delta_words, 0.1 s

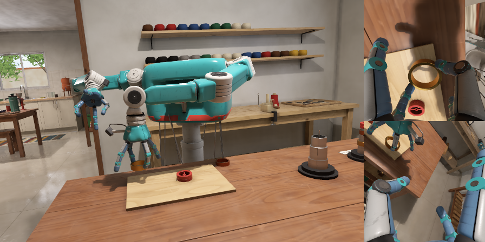R -350 103 838, 16 58 -80, -98 -1 -20, 69, tips 0 -42 123, 96 0 109, 0 41 123, -94 0 111. L -157 256 692, -3 100 -3, -70 0 71, 52, tips 0 32 123, 79 0 120, 0 -33 123, -79 0 120. Base. Camera 319, -1 18 98, 100 7 0

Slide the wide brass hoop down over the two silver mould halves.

R right 0 open 1t500501500i500500500m500500500r497500497 L right 8 up 2 near 1 close 15t500488496i497500502m500518494r503500502 B500500500
